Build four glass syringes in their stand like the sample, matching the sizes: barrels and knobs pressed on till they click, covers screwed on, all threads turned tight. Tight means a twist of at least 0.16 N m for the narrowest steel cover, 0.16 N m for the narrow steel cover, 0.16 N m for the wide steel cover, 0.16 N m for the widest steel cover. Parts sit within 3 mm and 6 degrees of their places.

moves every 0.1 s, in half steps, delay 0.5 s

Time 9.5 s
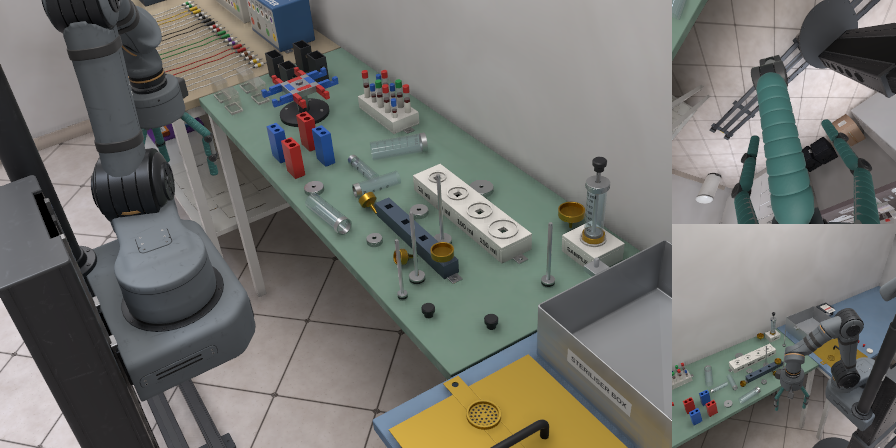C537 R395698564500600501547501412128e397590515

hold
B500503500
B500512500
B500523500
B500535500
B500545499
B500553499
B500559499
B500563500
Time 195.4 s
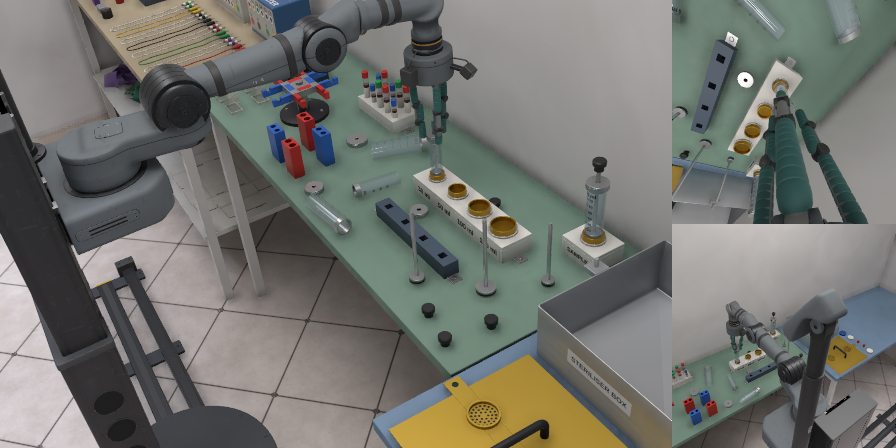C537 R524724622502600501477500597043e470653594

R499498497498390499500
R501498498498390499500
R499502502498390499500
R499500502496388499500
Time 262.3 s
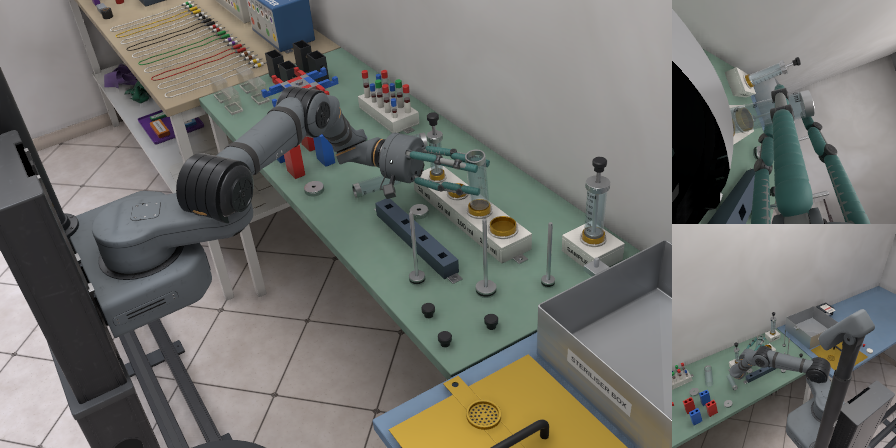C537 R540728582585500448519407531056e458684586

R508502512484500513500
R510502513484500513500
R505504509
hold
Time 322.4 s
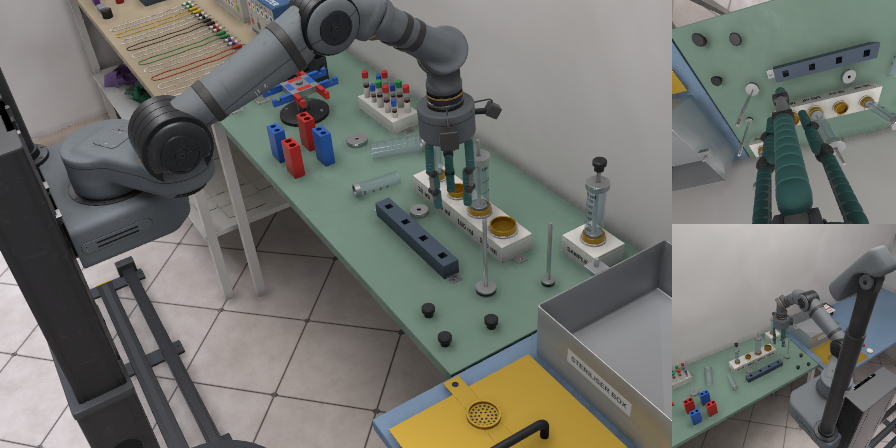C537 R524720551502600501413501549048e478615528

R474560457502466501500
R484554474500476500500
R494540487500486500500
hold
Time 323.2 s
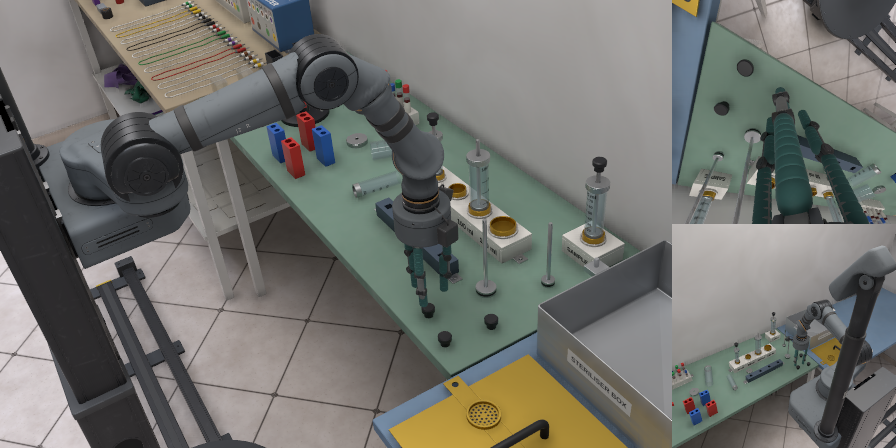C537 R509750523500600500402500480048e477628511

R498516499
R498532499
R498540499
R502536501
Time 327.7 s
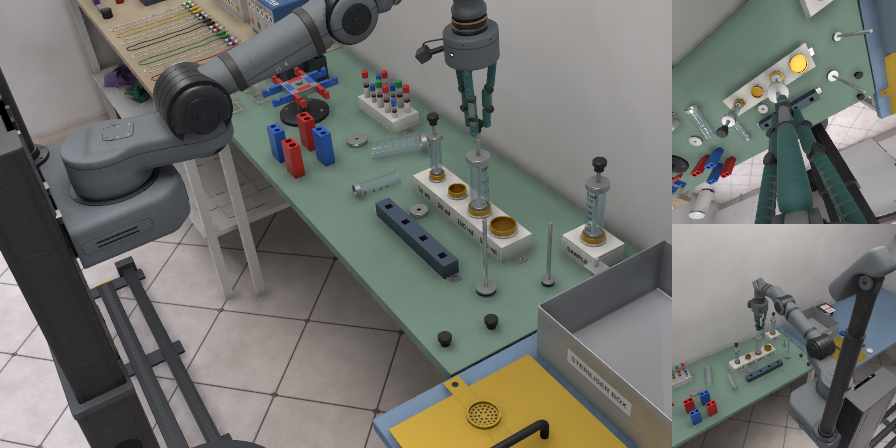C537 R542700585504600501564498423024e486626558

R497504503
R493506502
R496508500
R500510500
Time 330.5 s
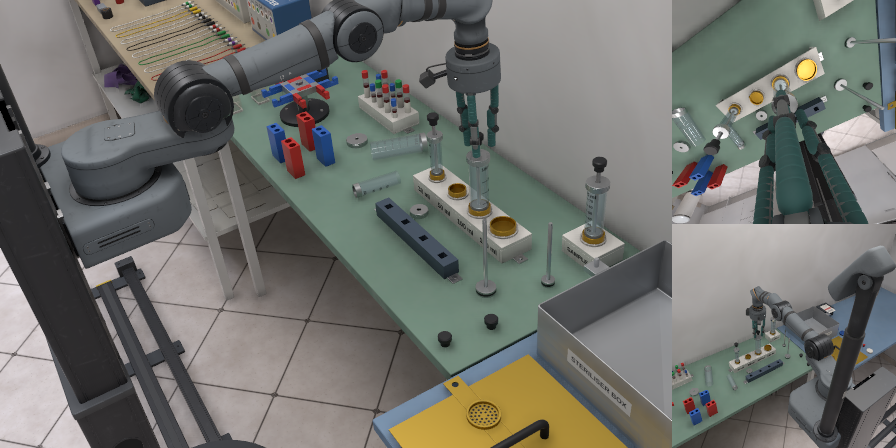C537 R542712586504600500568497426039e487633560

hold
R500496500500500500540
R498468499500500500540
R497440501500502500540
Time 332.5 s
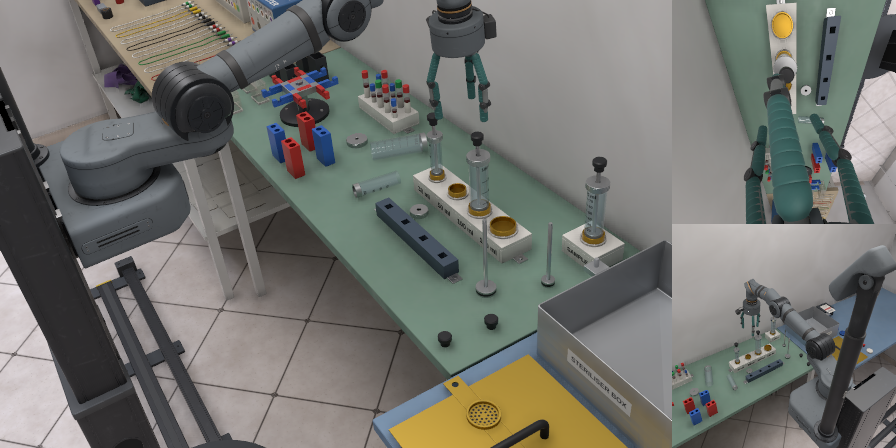C537 R537697598506600504456506411090e483625563

R492510525507566503500
R492510525507566503500
R493512523507564503500
R494512521507560503500e498506510
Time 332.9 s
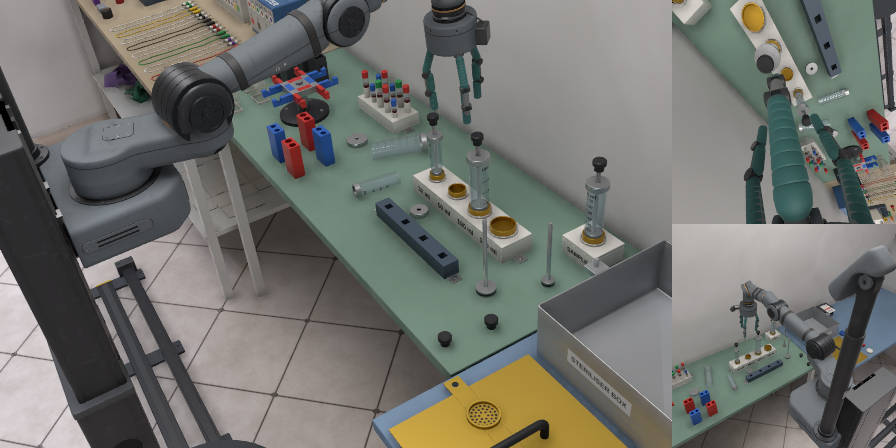C537 R535699604507600505419509443090e482629566

R495512519506554502500
R494510515506548502500
R496510511503542503500e495504507
R498508510503532503500e495494507
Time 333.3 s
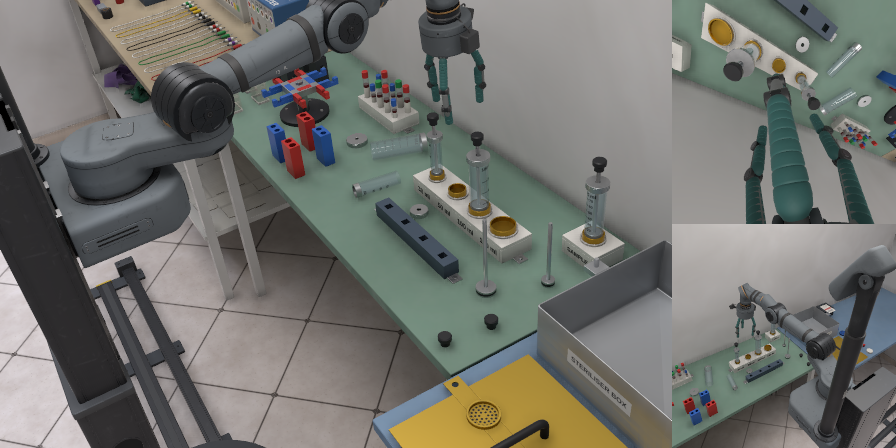C537 R533701609507599507401508489090e481633568

R499504508502518501500e497494503
hold
hold
hold
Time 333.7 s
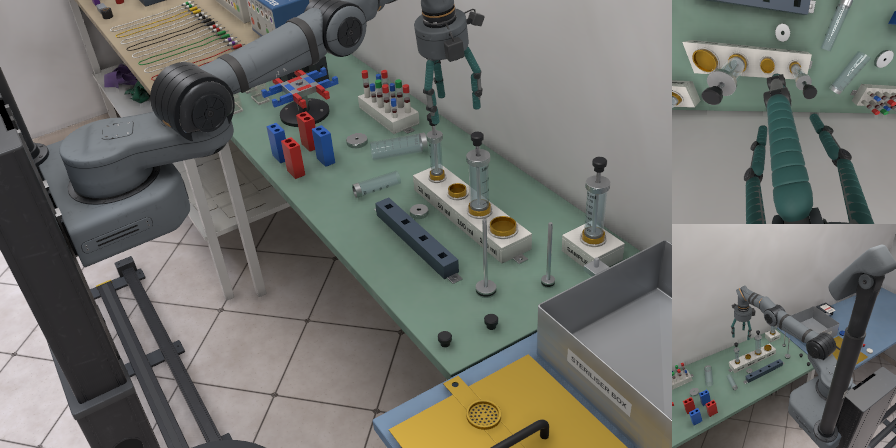C537 R532704612508599508405505532090e480635570

B500501500
B500507500
B500519500
R497500503500500500500 B500533500
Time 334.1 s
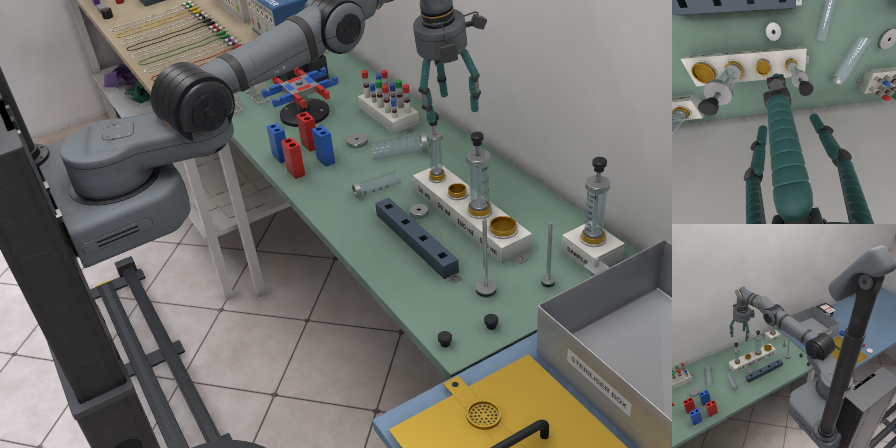C537 R532704613508599508408504539090e480634571

B500546500
B500554500
B501560500
B501561500
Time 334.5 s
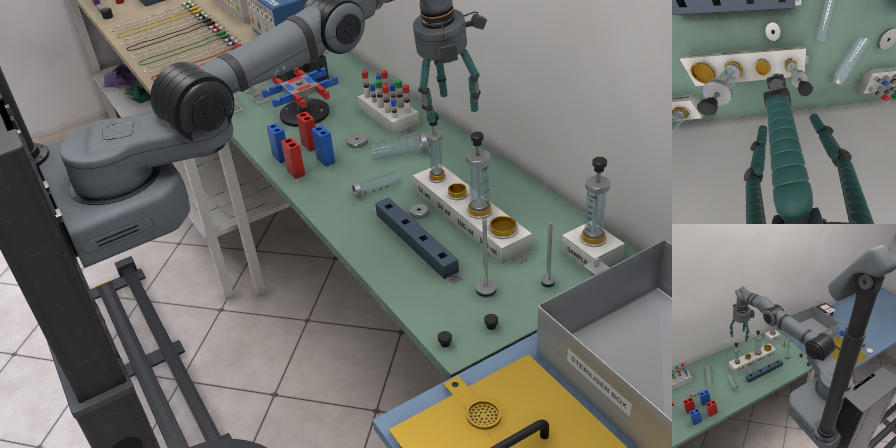C537 R531704614508599509408504539090e479634572

R503502497 B500561500
B500555500
B501548500
B501537500
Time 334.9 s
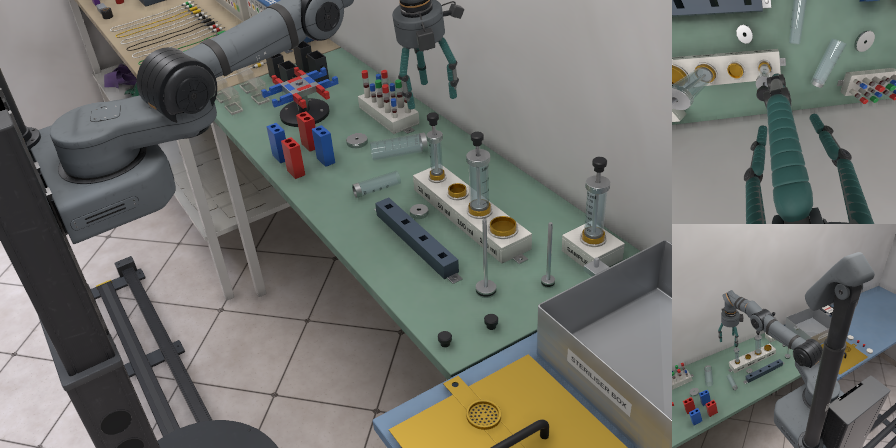C537 R521704633508599509408504539090e470634587

B500523499
B500510500
hold
hold
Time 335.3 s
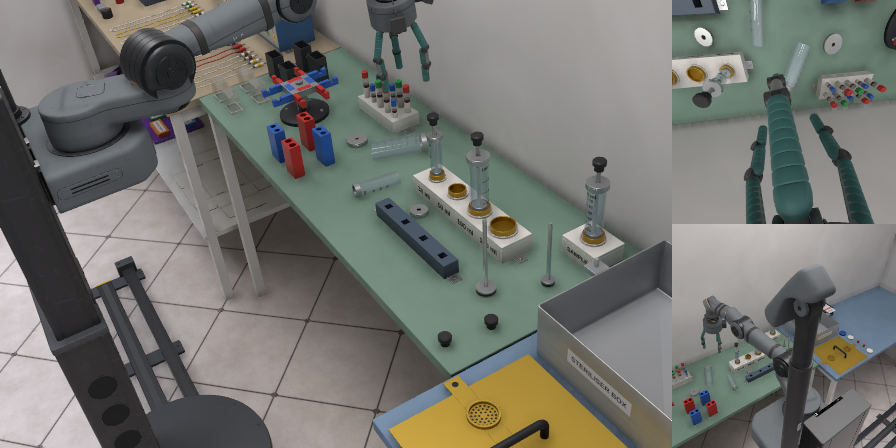C537 R509704656508599509408504539090e458634610

hold
hold
hold
hold
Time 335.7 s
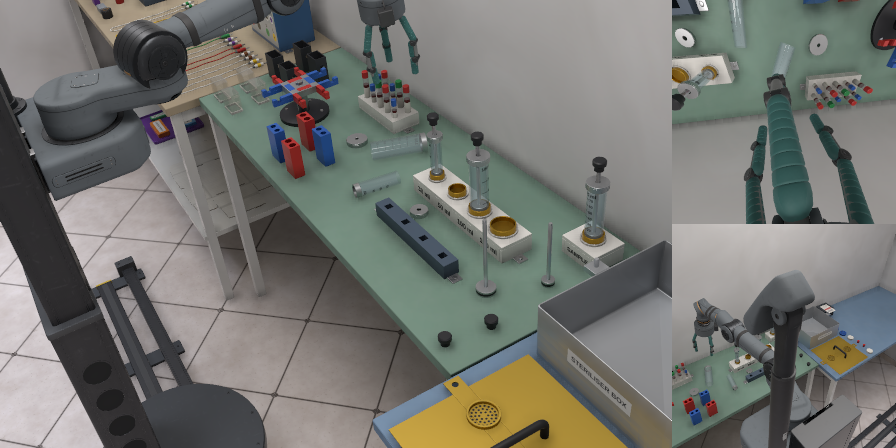C537 R505704664508599508408504539090e453634620

hold
hold
R500506500e500506500
R499520502e498520499
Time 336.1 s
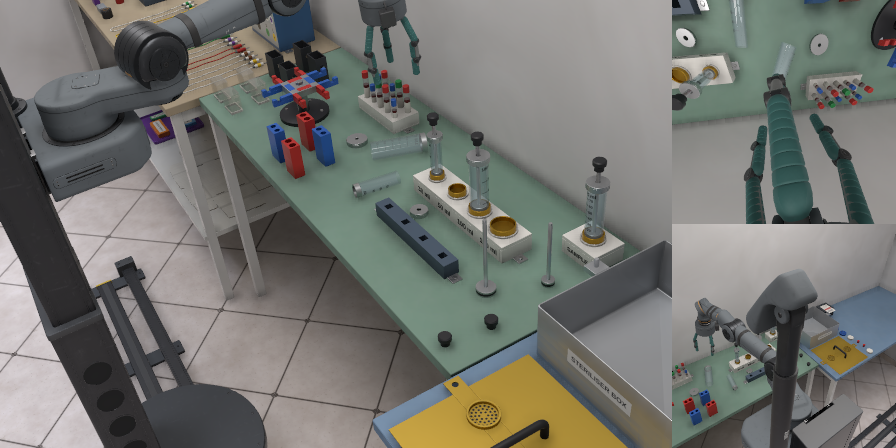C537 R505704663508599509408504539090e453634620

R500534500e500534500
R500546500e500544500
R500556500e500550500
R500552500e500550500
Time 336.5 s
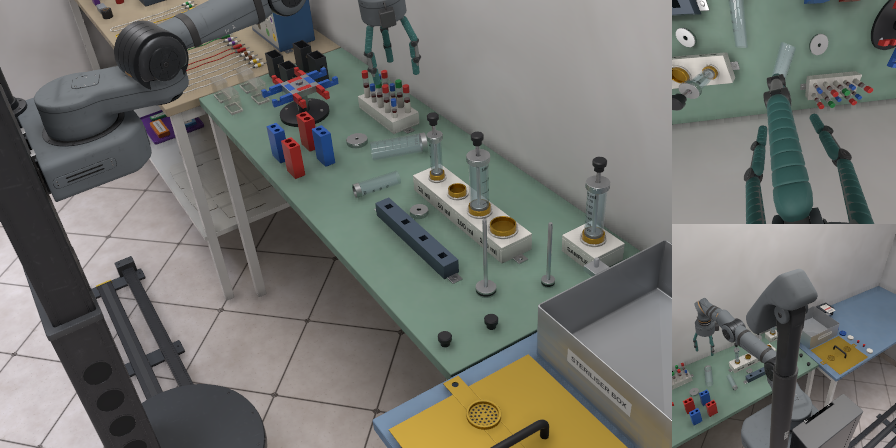C537 R505704663508599509408504539090e453634620

R500546500e500546500
R500542500e500544500
R500544500e500544500
R500544500e500544500
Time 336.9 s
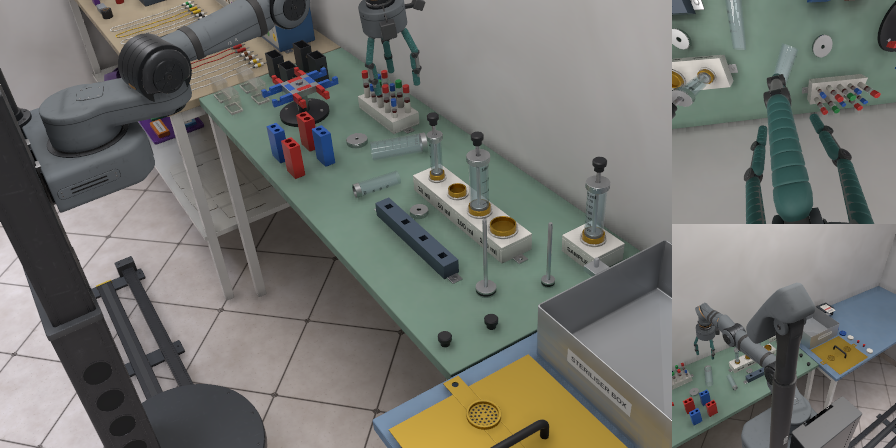C537 R505713663508599509408504539090e453641620

R500544500e500544500
R500542500e500544500
R500534500e500538500
R500522500e501526503
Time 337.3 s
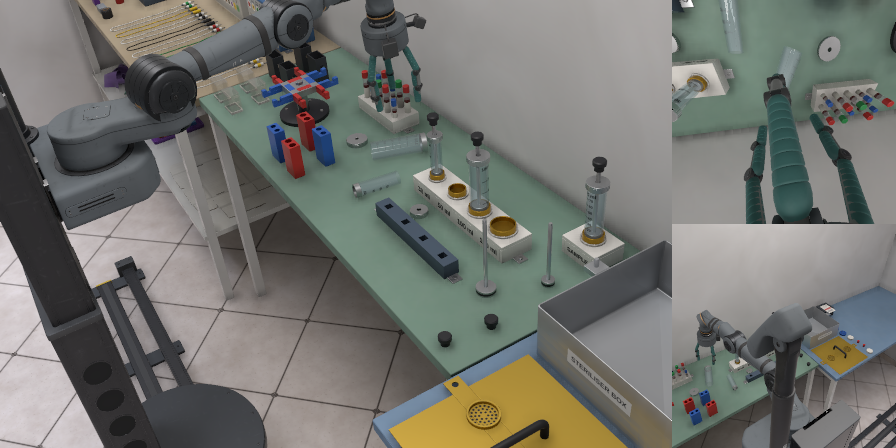C537 R505723663508599509408504539090e453651620

hold
hold
hold
hold
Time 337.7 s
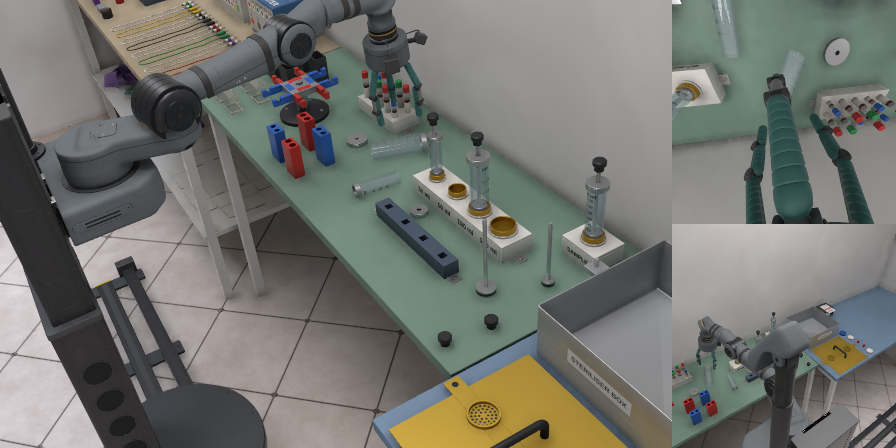C537 R505734663508599509408504539090e453663620

hold
R501528498
R499554497
R501562498
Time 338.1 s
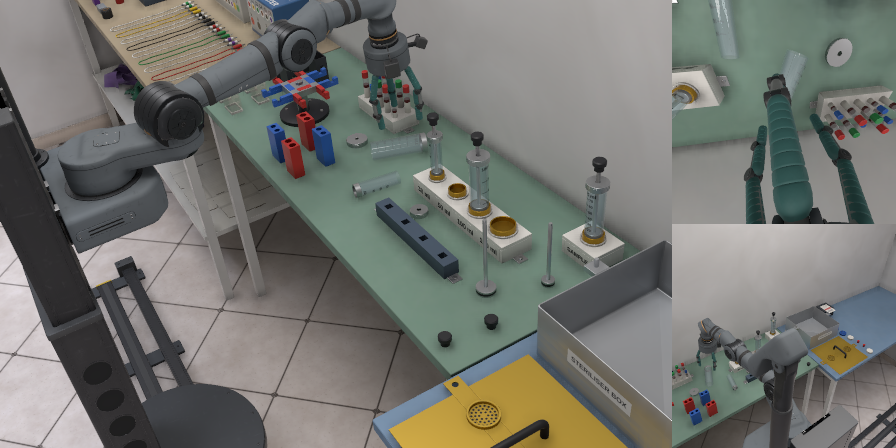C537 R505734663508599509408504539090e453664620

R504552501
R501530503
hold
hold
hold
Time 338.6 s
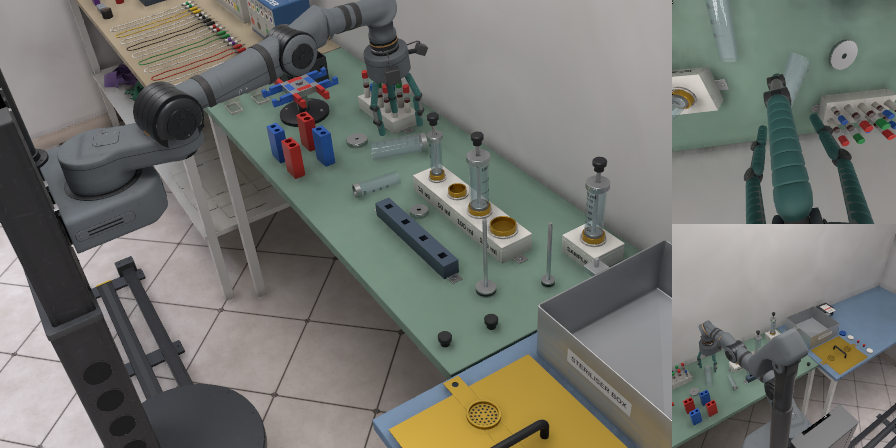C537 R505740663508599509408504539090e453668620

R503520503500502500500
R504538506500504500500
R504542506
R505538504e500512511
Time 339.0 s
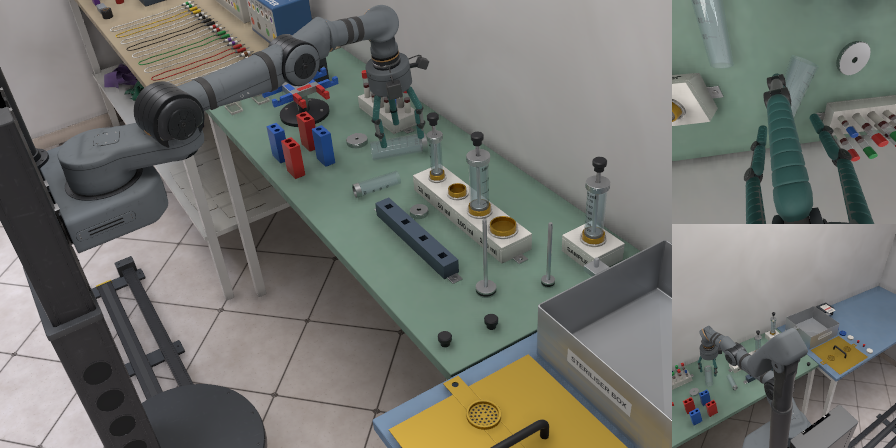C537 R505747663508599509408504539090e453672620

R503534503
R501532503
R501520503
hold
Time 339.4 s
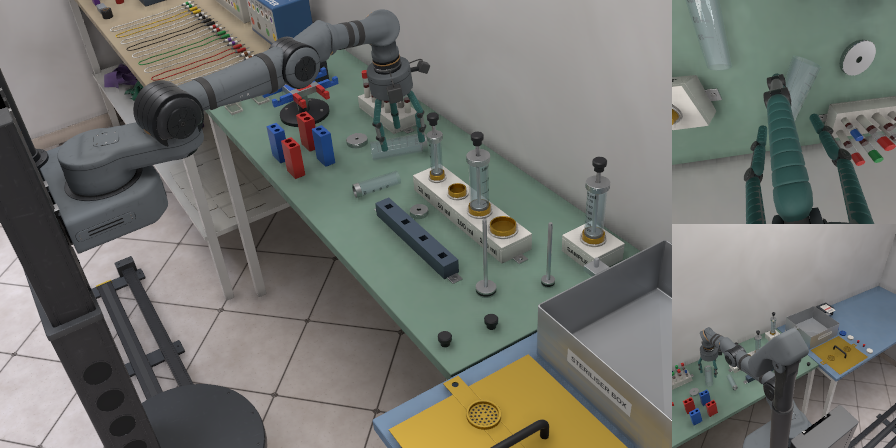C537 R506751664508599509409504541090e454674621

R502500501
hold
hold
R500500500500500500460
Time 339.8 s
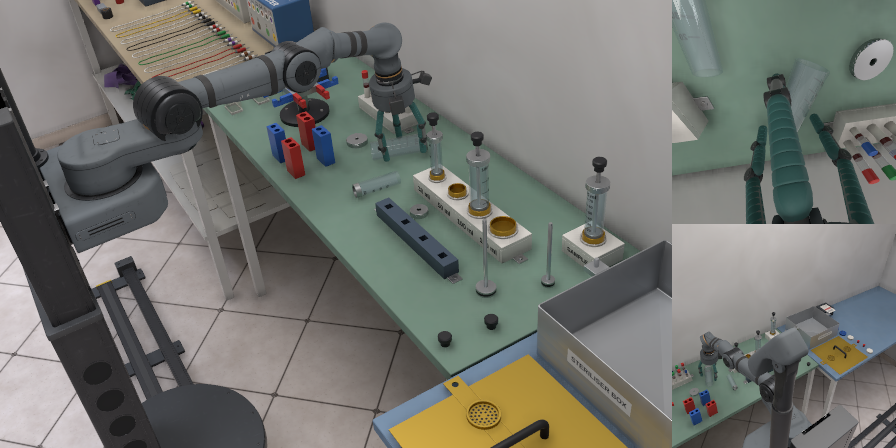C537 R506759664508599508409504541090e453678624

R501500498500500500460
R501500498500500500460
R500500500500500500460
R500500500500500500460
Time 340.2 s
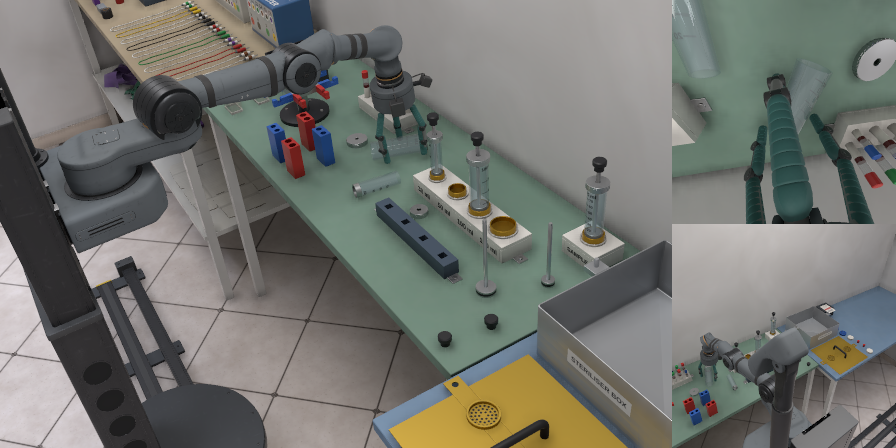C537 R507760664508599509409504541090e453679624

R500500500500500500460
R500500500500500500490
R500500500500500500490
R500500500500500500490
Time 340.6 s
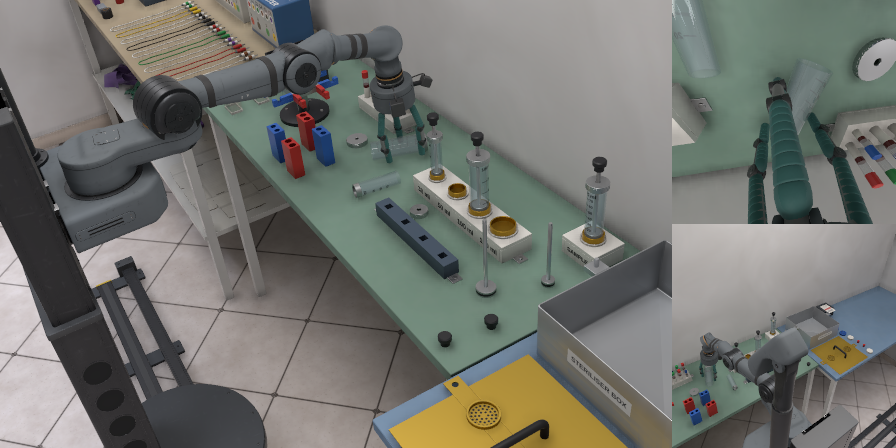C537 R507760664508599509409504541075e453679624

hold
hold
hold
hold
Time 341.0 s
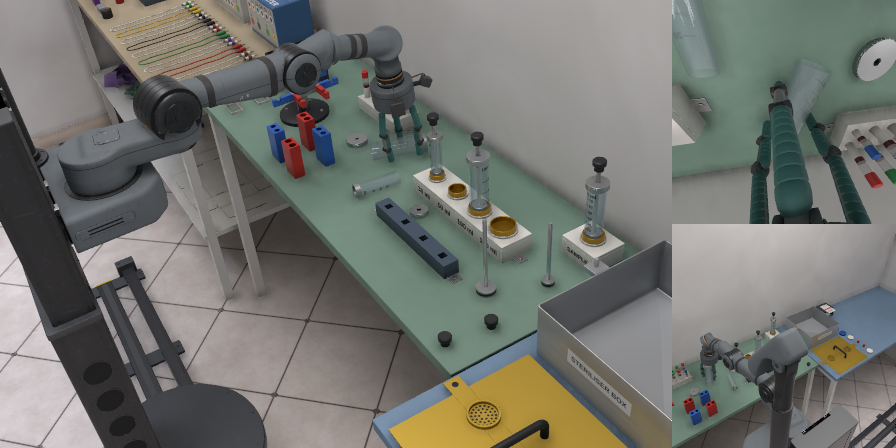C537 R507760664508599509409504541066e453679624

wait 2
R500496500
R500486500e500484500
R500468500e500468500
R500454500e500458500
R498444499e501448498
R500448500e499448497
R500452500e499454497
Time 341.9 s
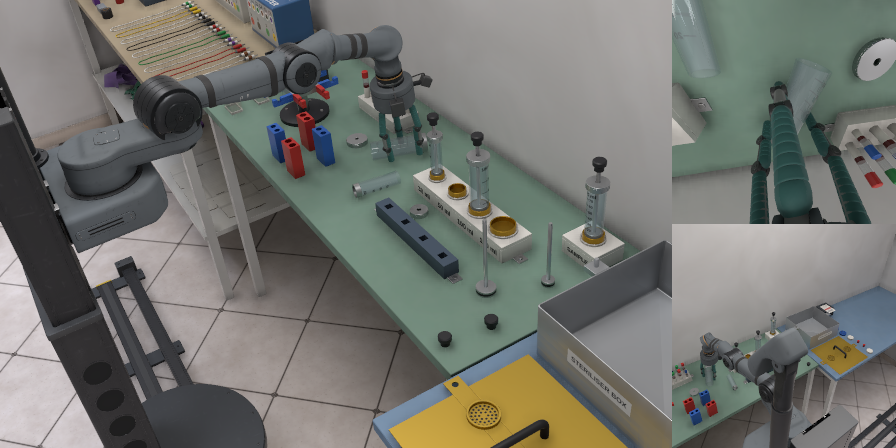C537 R507759664508599508409504541066e453678624

R500460500e498460499
R500458500e500458500
R500460500e500460500
R500462500e498462499
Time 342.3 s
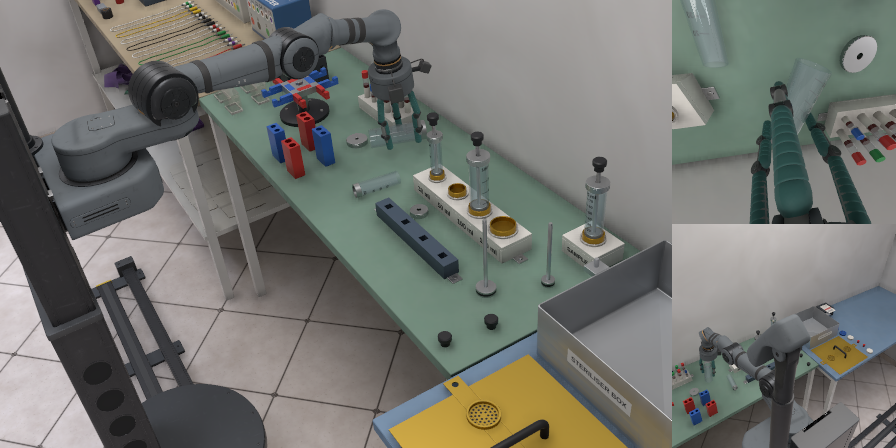C537 R507749665508599509409504541066e453670623

R500466500e498464499
R500478500e499474502
hold
hold
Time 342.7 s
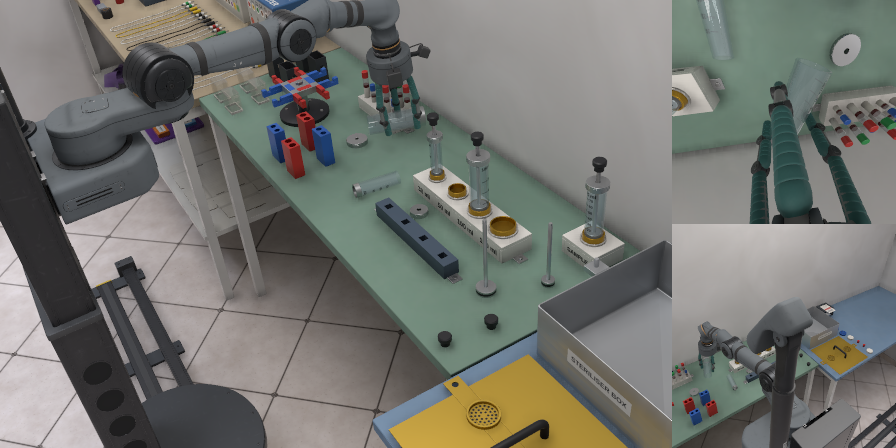C537 R507740664508599509409504541066e453660623

hold
hold
hold
B500496500
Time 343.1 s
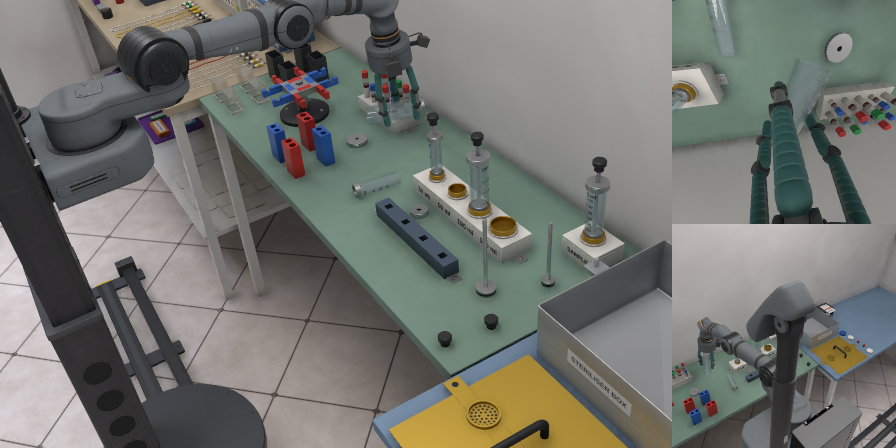C537 R507734664508599509409504541066e453653624

B499485500
B499470500
B500456500
B500448499
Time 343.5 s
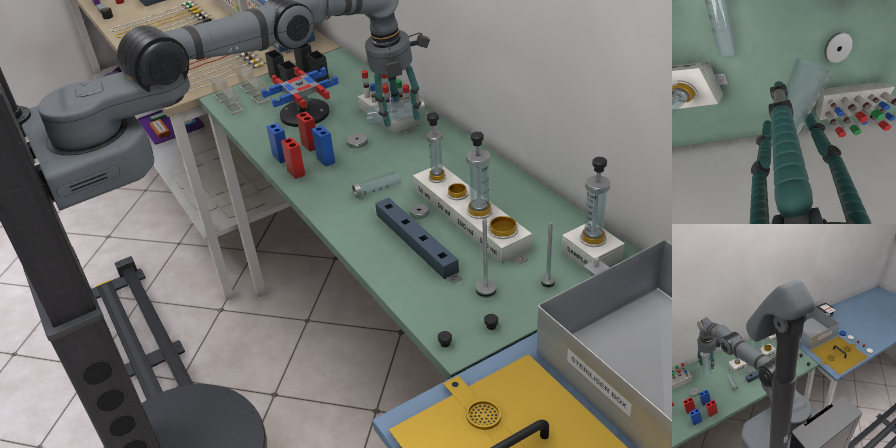C537 R507734664508599509409504541066e453653624

B500447499
B500453500
B499465500
B499482500
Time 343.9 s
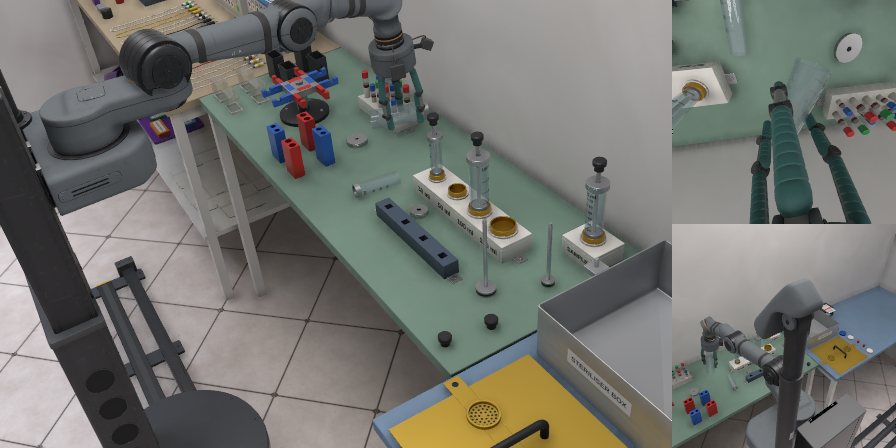C537 R510734658509599508409505541066e456653618

hold
hold
hold
hold
